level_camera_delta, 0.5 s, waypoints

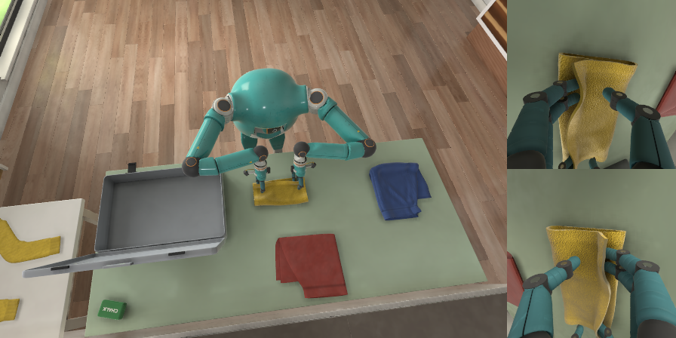R 43 1226 459, 4 95 -32, -16 33 93, 33, tips 0 -25 146, 12 24 147, -12 24 147. L 231 1226 477, 5 94 -34, 16 -34 -93, 32, tips 0 25 145, 12 -24 146, -12 -24 147. Base. Camera 1269, 0 91 42, 100 0 0

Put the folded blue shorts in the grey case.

R500498501506500501510t500495500i500505500m500505500 L500498502507500501511t500506500i500495500m500495500 B500500500
